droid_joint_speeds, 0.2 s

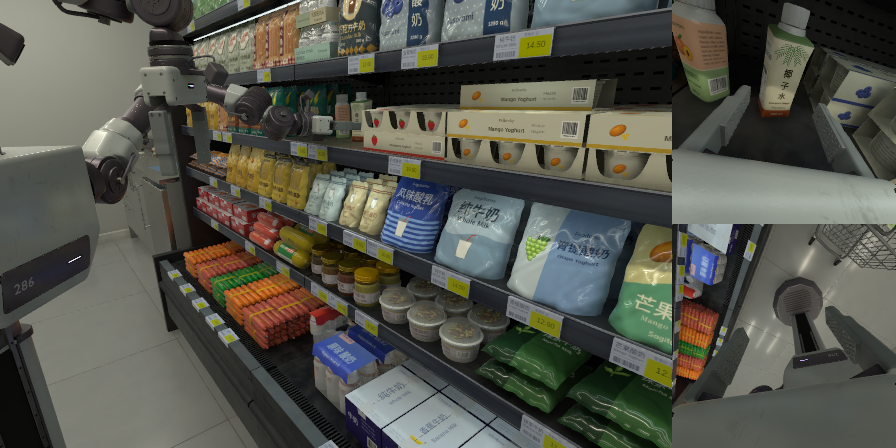R joints 161 -5 -117 89 -51 71 -167, 372 64 831, 0 0 -100, 0 -100 0, 104. L joints -4 127 -15 104 -18 -43 -37, 554 680 827, 74 66 -10, 66 -75 0, 84. Torso joints 712. Camera 715 -546 929, -16 94 -31, 99 16 -4

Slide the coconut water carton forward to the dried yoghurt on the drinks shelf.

[0.01, 0.01, 0.02, 0.01, 0.00, 0.00, 0.01, 0.00, -0.46, -0.01, 0.36, -0.48, -0.18, 0.09, 0.16, 0.20, 0.000]
